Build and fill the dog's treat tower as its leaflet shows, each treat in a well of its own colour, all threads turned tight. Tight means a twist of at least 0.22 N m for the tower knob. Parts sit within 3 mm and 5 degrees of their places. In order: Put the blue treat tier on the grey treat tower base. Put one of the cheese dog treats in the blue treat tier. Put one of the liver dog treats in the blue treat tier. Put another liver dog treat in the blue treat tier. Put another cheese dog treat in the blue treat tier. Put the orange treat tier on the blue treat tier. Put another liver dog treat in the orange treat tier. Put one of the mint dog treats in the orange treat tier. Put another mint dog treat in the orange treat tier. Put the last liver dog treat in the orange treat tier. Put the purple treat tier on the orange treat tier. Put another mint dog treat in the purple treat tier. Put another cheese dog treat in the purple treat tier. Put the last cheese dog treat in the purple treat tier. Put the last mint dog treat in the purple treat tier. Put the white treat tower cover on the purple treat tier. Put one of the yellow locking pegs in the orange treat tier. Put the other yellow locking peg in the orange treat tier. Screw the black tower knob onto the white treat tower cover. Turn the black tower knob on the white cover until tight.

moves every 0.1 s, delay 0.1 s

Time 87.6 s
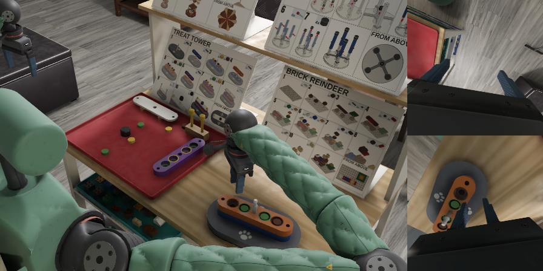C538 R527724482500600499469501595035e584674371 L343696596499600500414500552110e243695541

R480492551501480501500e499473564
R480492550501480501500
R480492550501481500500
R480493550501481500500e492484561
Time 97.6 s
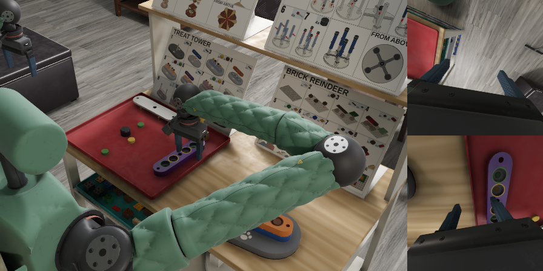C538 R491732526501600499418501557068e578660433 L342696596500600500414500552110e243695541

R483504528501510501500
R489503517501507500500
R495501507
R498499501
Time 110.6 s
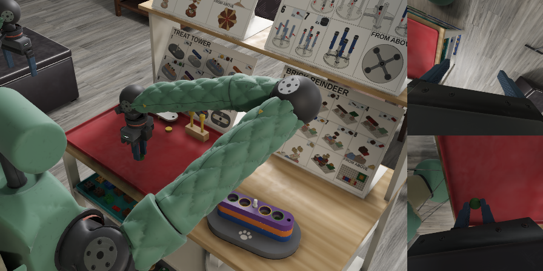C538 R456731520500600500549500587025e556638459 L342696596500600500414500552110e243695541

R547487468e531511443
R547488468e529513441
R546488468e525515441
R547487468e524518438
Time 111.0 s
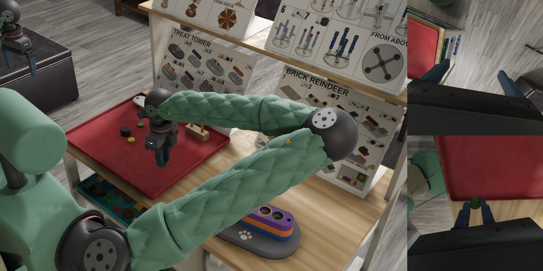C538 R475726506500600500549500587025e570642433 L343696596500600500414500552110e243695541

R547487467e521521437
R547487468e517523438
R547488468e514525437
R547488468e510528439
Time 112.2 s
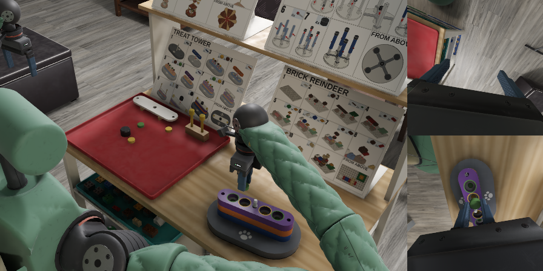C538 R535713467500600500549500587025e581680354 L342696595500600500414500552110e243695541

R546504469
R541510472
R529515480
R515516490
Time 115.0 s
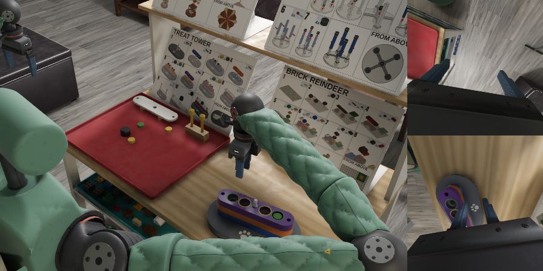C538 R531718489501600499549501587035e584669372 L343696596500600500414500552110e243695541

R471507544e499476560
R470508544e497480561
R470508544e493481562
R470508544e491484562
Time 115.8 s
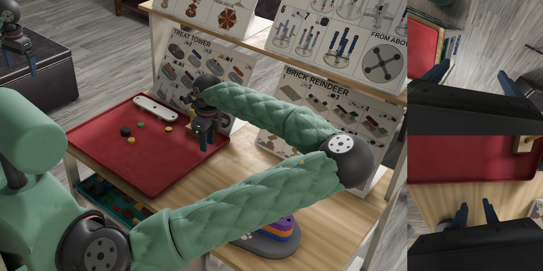C538 R505725528500600499549501587035e578652422 L342696596500600500414500552110e243695541

R471507544e481497557
R471508545e479499557
R470508545e477501556
R470508545e475504555
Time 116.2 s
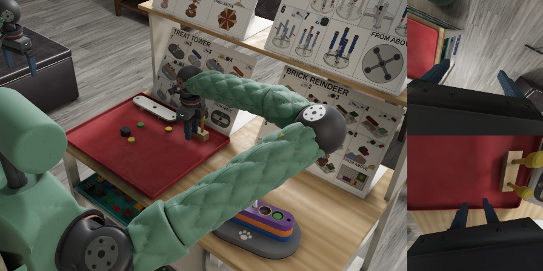C538 R493729547500600499549501587035e569649446 L342696596500600500414500552110e243695541

R470508545e473506554
R472509543e473508550
R473510541e473509547
R474511538e473511544
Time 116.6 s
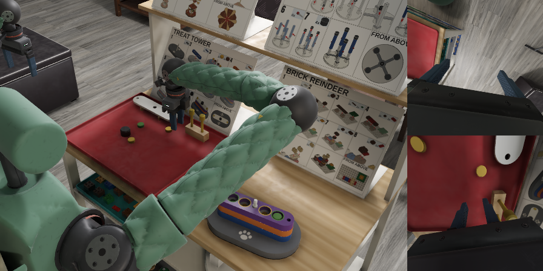C538 R480733566500600499549501587035e558650467 L342696596500600500414500552110e243695541

R481509528
R489508518
R496504507
R499501501
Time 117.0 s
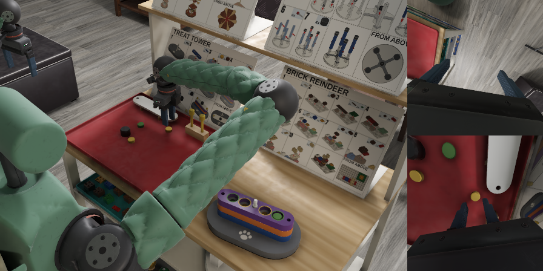C538 R472737577500600499549501587035e549653480 L342696596500600500414500552110e243695541

hold
hold
R500507499
R500516499
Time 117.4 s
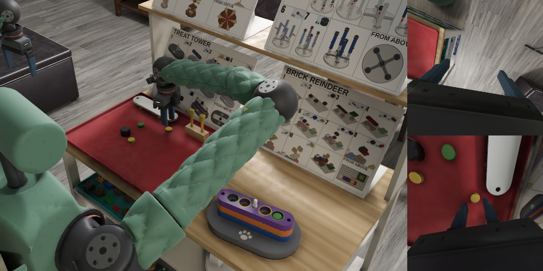C538 R472738578500600499549500587035e549653481 L342696596500600500414500552110e243695541

R500518499
R500515499
R500508499
hold
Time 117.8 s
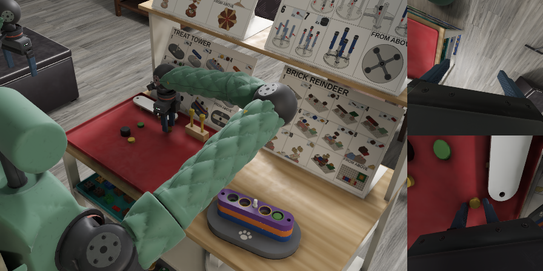C538 R472745578500600499549501587035e549657483 L342696596500600500414500552110e243695541

hold
R500498498501500500484
hold
hold
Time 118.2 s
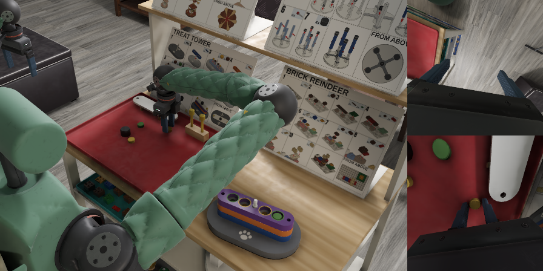C538 R472746578500600500549500587025e549657483 L342696596500600500414500552110e243695541

hold
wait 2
R501488498
R504477494e499492497
R511471482e507487484
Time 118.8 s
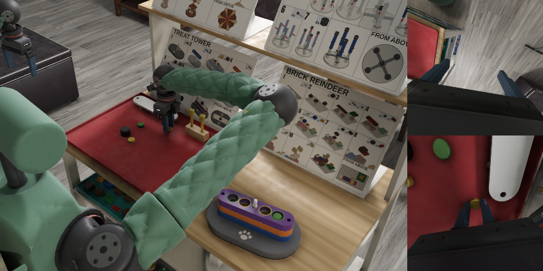C538 R472744578500600500549500587025e550656482 L342696596500600500414500552110e243695541

R519472469e516488473
R525476459e523492464
R528482455e524495461
R529487454e525498459
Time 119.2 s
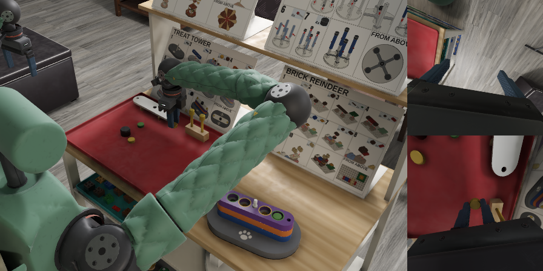C538 R479733566500600501549499587025e557650469 L342696595500600500414500552110e243695541

R529488453e524500457
R529488452e523501455
R529488452e522503453
R529487452e520504453
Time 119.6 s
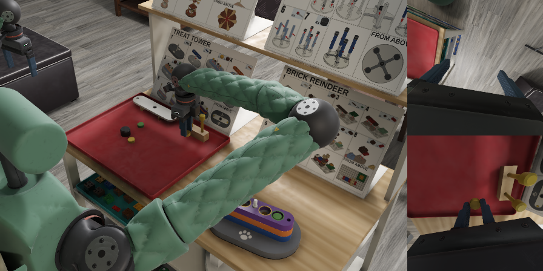C538 R491728547500600501549499587025e568649449 L342696596500600500414500552110e243695541

R529488452e519506451
R529488452e518508448
R529488453e515510449
R529488453e514511447
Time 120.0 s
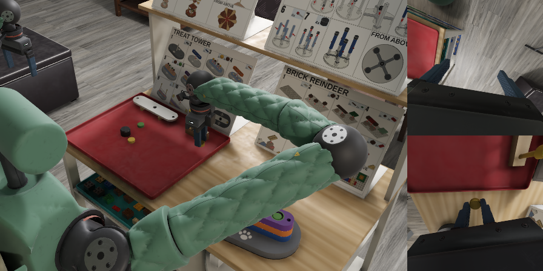C538 R503723527500600501549499587025e576650425 L342696595500600500414500552110e243695541

R530488452e512514445
R529488453e509515447
R529488452e508520444
R528488453e505520446
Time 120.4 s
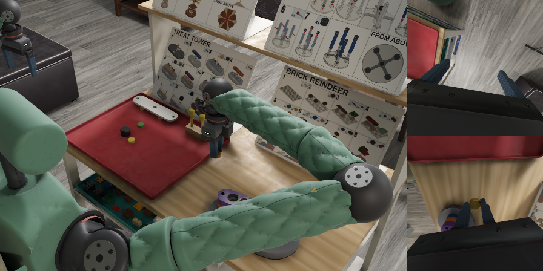C538 R516719508500600501549499587025e582656400 L342696596500600500414500552110e243695541

R529489453e503524446
R529488453e501526446
R529488453e499530448
R529488453e497533450
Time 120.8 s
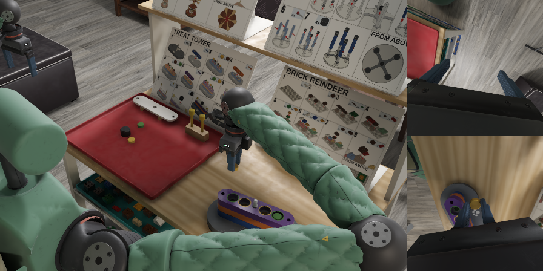C538 R528714488500600501549499587025e583667374 L342696596500600500414500552110e243695541

R530488452e494534450
R529491453e492535452
R528496455e491538456
R521509466499500500500e492533468
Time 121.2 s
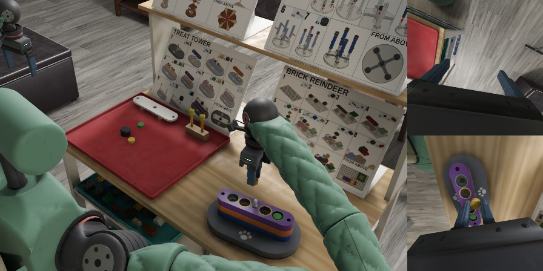C538 R540710468500600501549499587025e581682351 L343696596500600500414500552110e243695541

R514519478e493523478
R507522489e496514488
R502519496500500500500e499510495
R500512499e500504500
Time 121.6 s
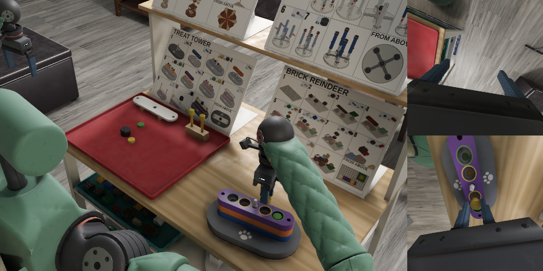C538 R547716458500600500549500587025e577694340 L343696595500600500414500552110e243695541

hold
hold
hold
R499506499
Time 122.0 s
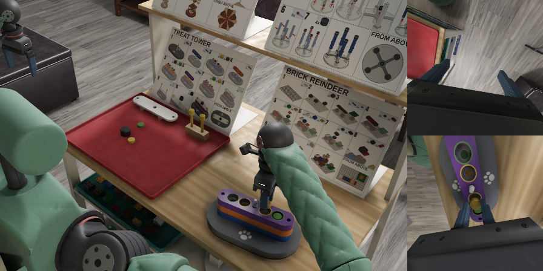C538 R547719458500600500549500587025e577695339 L343696596500600500414500552110e243695541

R499513499
R499515499
R500512499500500500510
R500507499
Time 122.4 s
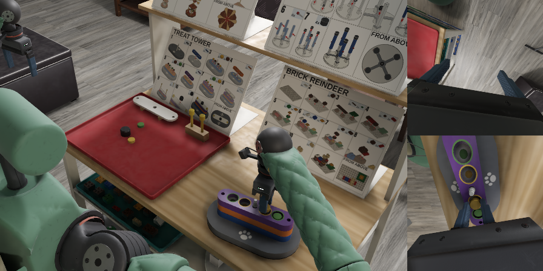C538 R547724458500600500549500587025e577697339 L343696596500600500414500552110e243695541

hold
hold
R499497499
R500488499
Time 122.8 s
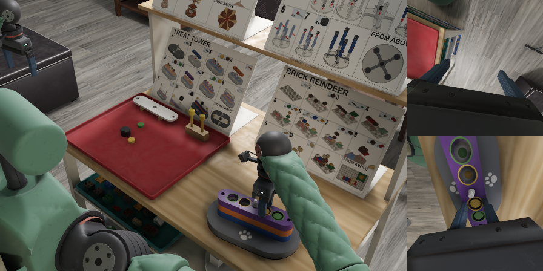C538 R547726458500600500549500587035e577697338 L343696596500600500414500552110e243695541

R499477500
R495471504
R489470509
R477481520
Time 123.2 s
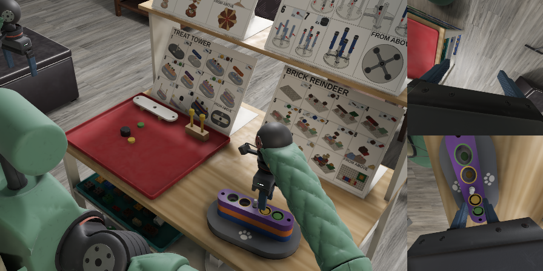C538 R546718459500600500549500587035e578694341 L343696595500600500414500552110e243695541

R467493531e511459541
R461503537e511457548
R460507537e508458553
R459509537e507462556
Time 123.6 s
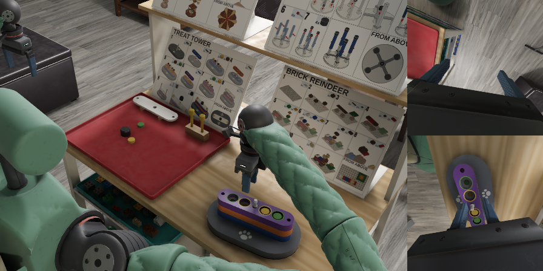C538 R534714471500600500549500587035e582679356 L343696596499600500414500552110e243695541

R460509538e504463559
R460510538e501465563
R460509537e499469563
R460509537e496472565
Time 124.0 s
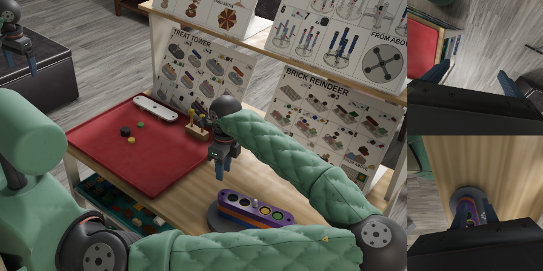C538 R516718487500600500549500587035e583663380 L343696596500600500414500552110e243695541

R460509538e492475567
R460509538e489478568
R460509538e486481567
R461510538e483484567
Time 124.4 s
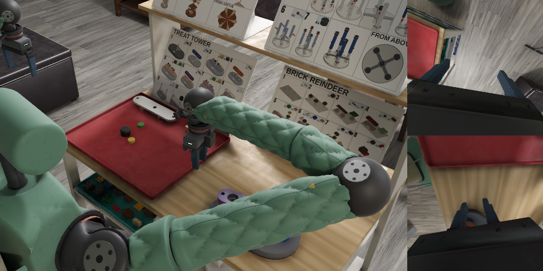C538 R499722503500600500549500587035e580651408 L342696596500600500414500552110e243695541

R461509537e481488565
R460509538e478490566
R459509538e476492564
R461509537e475496560
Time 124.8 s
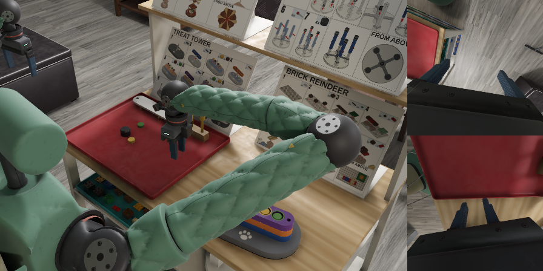C538 R482727520500600500549500587035e571645435 L342696596500600500414500552110e243695541

R461509537e472498559
R461509537e470500557
R461509537e469502555
R461509538e467505554
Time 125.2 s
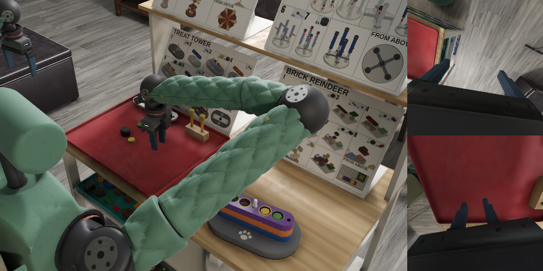C538 R465731536500600500549500587035e559642459 L342696596500600500414500552110e243695541

R462508537e466507550
R463508536e465508547
R464508534e466509544
R473506525e473509534
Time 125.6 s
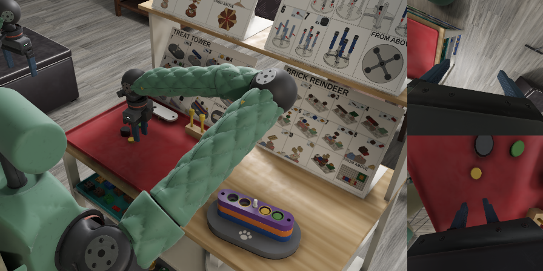C538 R448735553500600500549500587035e544643479 L342696596500600500414500552110e243695542

R482503517
R492500508
hold
hold
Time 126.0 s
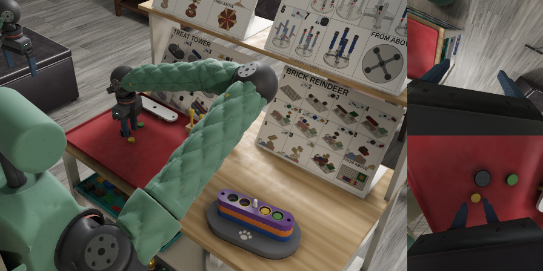C538 R439738561500600500549500587035e537645488 L342696596500600500414500552110e243695542

R500499499
R500500499
R500507500
R501515500
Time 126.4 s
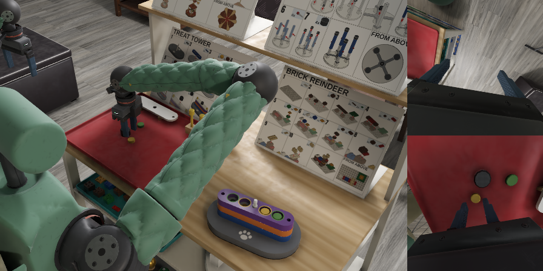C538 R439738561500600500549500587035e536645489 L342696596500600500414500552110e243695541

R501518499
R501515499
R500508498
R500502498
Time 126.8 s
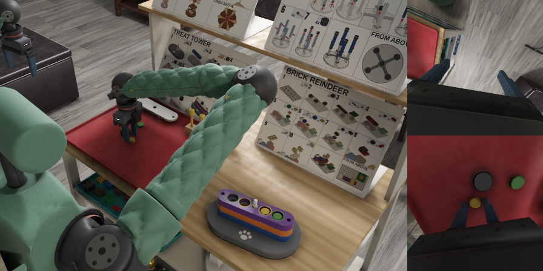C538 R439745561500600500549500587035e537649491 L342696596500600500414500552110e243695542

hold
R500498499500500500484
hold
hold
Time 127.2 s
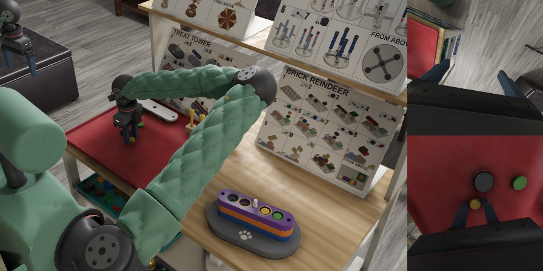C538 R439746561500600500549500587035e537649491 L342696596500600500414500552110e243695542

R501499499
hold
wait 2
R501493498
R503487496
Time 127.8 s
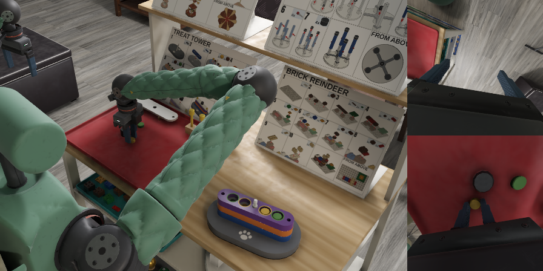C538 R439746561500600500549500587025e537649491 L342696596500600500414500552110e243695542

R510484488e507493490
R519484479e515492481
R528484470e524494472
R535484464e530496464
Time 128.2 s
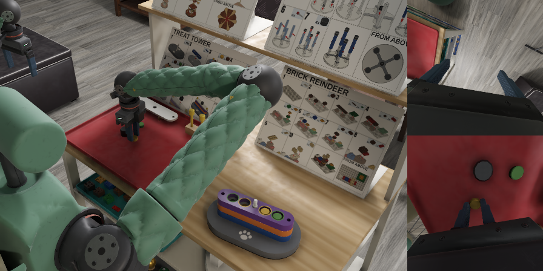C538 R443740557500600500549500587025e541645485 L342696596500600500414500552110e243695542

R537485461e531497460
R536486462e529499460
R537487461e530500457
R537487461e528501455
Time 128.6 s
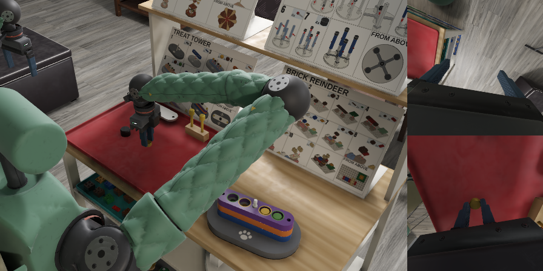C538 R459734542500600501549500587025e554643467 L343696595500600500414500552110e243695542

R537488461e527503454
R537488461e526505451
R537487461e525507449
R537488461e523509447
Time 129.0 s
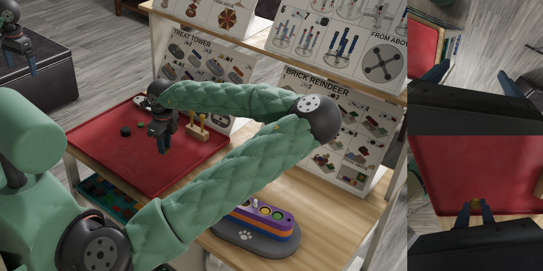C538 R474729525500600501549500587025e567643444 L342696596500600500414500552110e243695541

R538487461e521511445
R537488461e519513445
R537488461e517515443
R538488460e514518442
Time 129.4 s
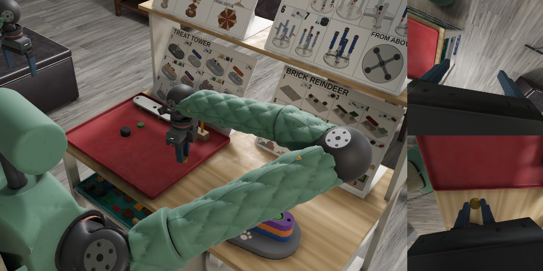C538 R490725509500600501549500587025e576648419 L342696596500600500414500552110e243695541

R539487460e512521440
R538488460e509524442
R538488461e507527442
R538489461e504529443
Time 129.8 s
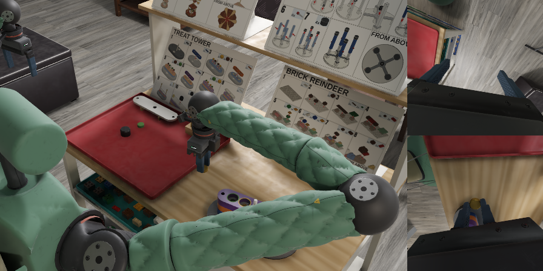C538 R506720493499600501549500587025e582657392 L343696596500600500414500552110e243695541

R539490461e502532443
R538493461e499534446
R537496462e497537450
R534500465e495536456
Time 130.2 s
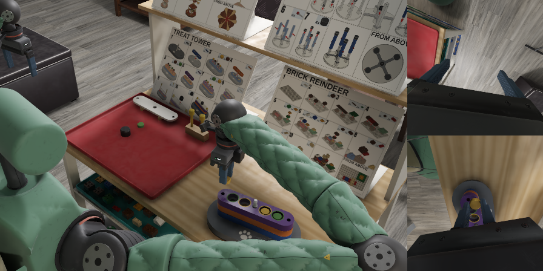C538 R522716477499600501549500587025e583671366 L342696596500600500414500552110e243695541

R526505474
R515509485
R507507494
hold
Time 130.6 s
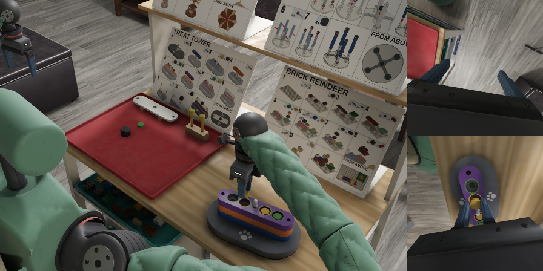C538 R533718466500600500549500587025e581684351 L343696595500600500414500552110e243695541

hold
hold
R499506498
R499513498
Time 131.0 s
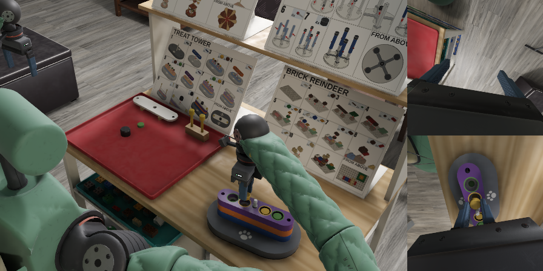C538 R533719466500600500549500587025e581684351 L343696596500600500414500552110e243695541

R500515499
R500513499501500500510
R500507498
hold
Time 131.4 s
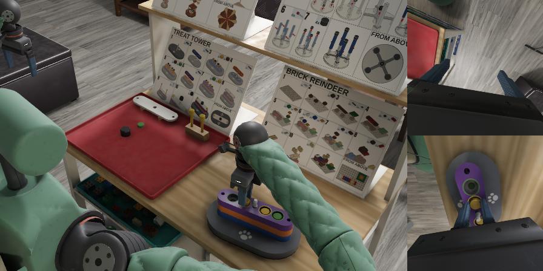C538 R533725466500600500549500587026e581687350 L343696596500600500414500552110e243695541

R500499499500500500500
R500498500
R499489501
R496480504
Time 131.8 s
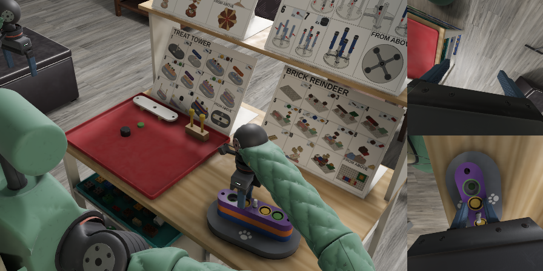C538 R533726466500600500549500587035e581687350 L343696596500600500414500552110e243695541

R487480516e505472526
R478485529e507461542
R471494539e506456557
R467502544e505459563
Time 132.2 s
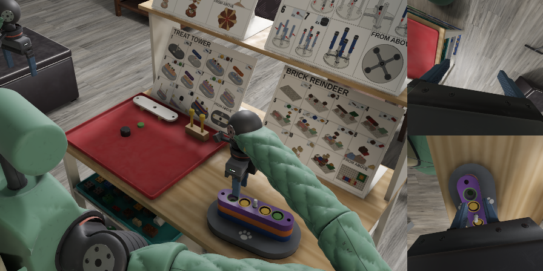C538 R528719473500600501549500587035e582677360 L343696595500600500414500552110e243695541

R466505545e502462567
R465507545e499466569
R466507544e496471568
R467507544e493475567
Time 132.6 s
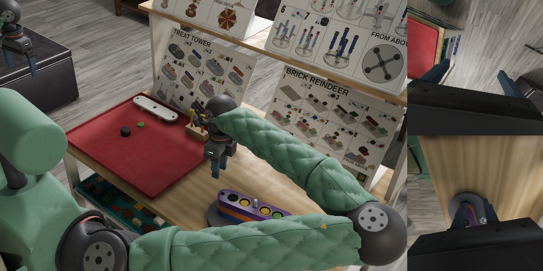C538 R514721492500600500549500587035e583660386 L343696596500600500414500552110e243695541

R467507544e490479568
R466508545e487482569
R466508545e484486568
R466507544e481489565
